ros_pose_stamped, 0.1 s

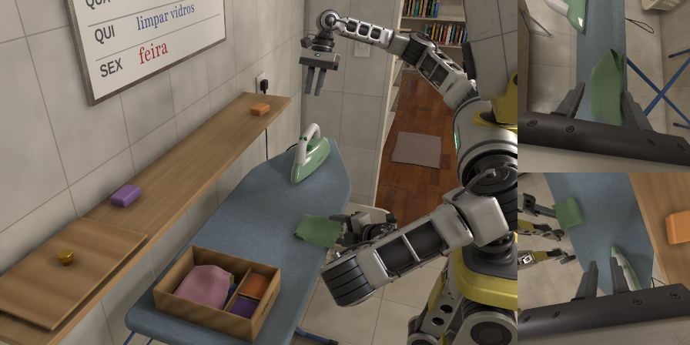R 504 -304 1211, 10 34 -94, 98 -21 3, 20. L 359 -34 910, 74 -54 -39, -32 23 -92, 60. Base. Camera 236 941 1653, 30 -81 -50, -94 -33 -2
right_pose: {position: {x: 0.5039, y: -0.3042, z: 1.2107}, orientation: {x: -0.762, y: -0.622, z: -0.148, w: 0.101}}
right_gripper: {position: 0.0202}
left_pose: {position: {x: 0.3589, y: -0.0340, z: 0.9101}, orientation: {x: -0.377, y: 0.745, z: -0.491, w: 0.250}}
left_gripper: {position: 0.0601}
base: {forward: 0.0000, left: 0.0000, turn_left: 0.000}

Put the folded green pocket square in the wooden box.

right_pose: {position: {x: 0.5040, y: -0.3041, z: 1.2106}, orientation: {x: -0.762, y: -0.622, z: -0.148, w: 0.101}}
left_pose: {position: {x: 0.3594, y: -0.0337, z: 0.9101}, orientation: {x: -0.373, y: 0.746, z: -0.492, w: 0.248}}
left_gripper: {position: 0.0541}
